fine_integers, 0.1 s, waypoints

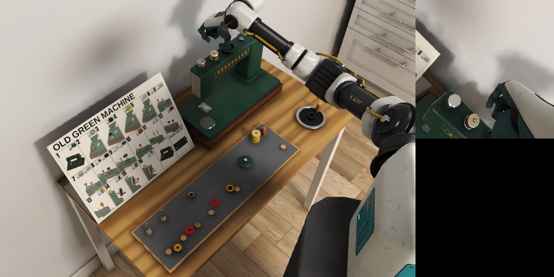R 497 -654 312, -1 -2 -100, 94 -35 0, 20, tips 16 23 107, 17 71 108, 6 43 74, -10 41 65, -21 38 59. Base. Camera 261 391 1222, 15 -59 -80, -97 -24 0
49691,-65385,31217,25711,17762,-282,1956,1641,2252,10653,1672,7099,10813,645,4318,7375,-994,4099,6546,-2124,3840,5869,0,0,0

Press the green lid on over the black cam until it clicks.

49693,-65371,31197,25713,17765,-281,3301,1742,1150,11860,1721,8559,12131,495,5117,9732,-997,4052,6550,-2058,3857,5791,-13,12,3
